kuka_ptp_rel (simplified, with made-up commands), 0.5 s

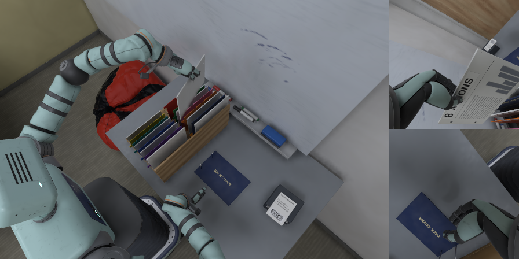R joints 58 60 -87 130 46 -88 -57, 429 -193 832, 94 2 -34, -34 -1 -94, 22, tips 13 22 105, 18 56 105, 4 57 105. L joints 105 46 -61 71 114 -72 -1, 630 49 1226, 38 2 -92, -39 91 -15, 0, tips 12 -33 104, 18 -44 105, 3 -46 104. Torso joints 251. Base. Camera 308 -381 1872, 26 37 -89, 73 -68 -8

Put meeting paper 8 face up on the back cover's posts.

R: GRIP(22.0)
L: PTP_REL {A1 19.60, A2 -12.54, A3 -9.15, A4 -7.37, A5 -7.38, A6 -3.75, A7 34.43}
